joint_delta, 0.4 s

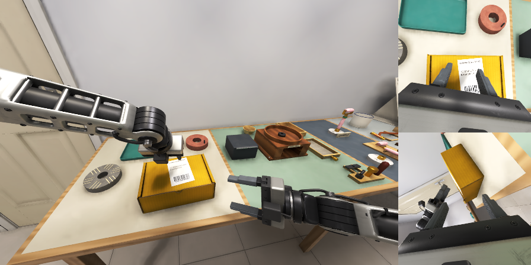R joints -24 84 -11 137 21 6 -41, 350 -153 91, 55 80 -25, -30 -8 -95, 80. L joints 120 18 -118 108 -103 59 87, 489 25 135, 54 -8 -84, -15 -99 0, 57. Torso joints 282. Base. Camera 129 -15 430, 85 -15 -50, -17 -99 0

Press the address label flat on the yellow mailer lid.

R502499497500499500499500 L584702475690511450343518
